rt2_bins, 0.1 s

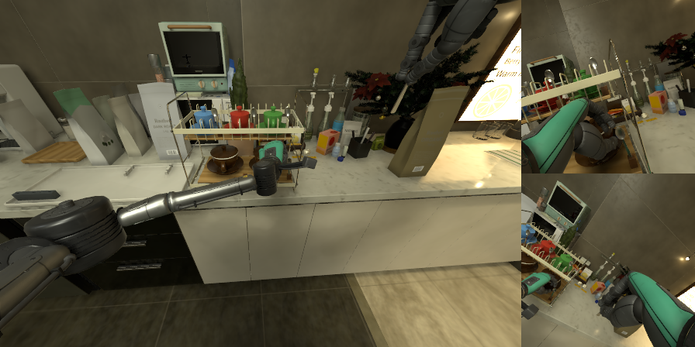R 441 -230 443, 38 0 -93, 93 1 38, 0, tips 16 41 124, 25 50 125, 6 52 125, -10 43 56, -22 42 51. L 647 -80 164, 60 -36 -71, -79 -14 -60, 14, tips 15 -33 125, 24 -61 125, 6 -61 125, -10 -40 66, -21 -39 60. Base. Head 0 30. Camera 138 0 472, 81 0 -58, 0 -100 0

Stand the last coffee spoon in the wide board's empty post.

0 128 128 128 128 128 128 254 128 128 128 128 128 128 128 128 128 128 128 128 128 128 128 113 129 134 128 128 128 219 128 128 128 128 128 128 128 128 128 128 128 128 128 128 128 128 128 128 128 128
